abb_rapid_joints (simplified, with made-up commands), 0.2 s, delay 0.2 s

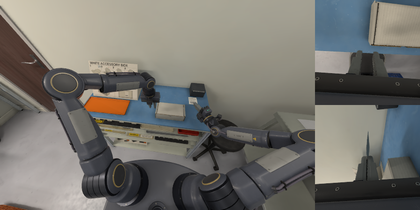R joints 53 54 37 118 122 45 -111, 559 -191 126, 87 49 -5, -5 -2 -100, 0. L joints 12 37 40 97 -45 63 46, 484 105 151, 8 -8 -99, 0 -100 8, 22. Torso joints 544. Base. Head 8 50. Camera 48 10 703, 63 9 -77, 14 -99 0
T_ROB_R: MoveAbsJ [53.0,53.8,36.7,117.7,121.6,45.4,-111.3], v10, fine, tool0;
T_ROB_R: g_MoveTo 0.3;
T_ROB_L: MoveAbsJ [12.0,37.2,39.8,97.2,-44.9,62.6,46.0], v10, fine, tool0;
T_ROB_L: g_MoveTo 21.7;
Set_torso [543.9];
Set_base [0.0,0.0,0.0];
Set_head [8.0,50.4];

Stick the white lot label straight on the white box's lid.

T_ROB_R: MoveAbsJ [51.9,53.8,35.1,132.5,131.0,55.2,-126.2], v300, fine, tool0;
T_ROB_R: g_MoveTo 3.1;
T_ROB_L: MoveAbsJ [5.9,44.3,38.7,88.3,-45.5,66.2,47.5], v200, fine, tool0;
Set_base [0.1,0.0,0.0];
